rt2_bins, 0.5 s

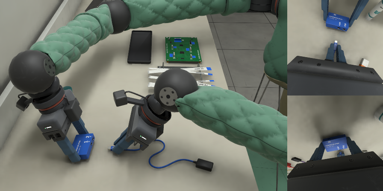R 917 -188 19, -23 26 -94, -75 -66 0, 69. L 851 -122 17, 39 -44 -81, -75 -66 0, 10. Camera 1176 315 560, -55 -59 -59, -73 68 0

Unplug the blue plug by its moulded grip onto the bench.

0 129 127 128 129 130 128 51 128 128 127 128 128 128 191
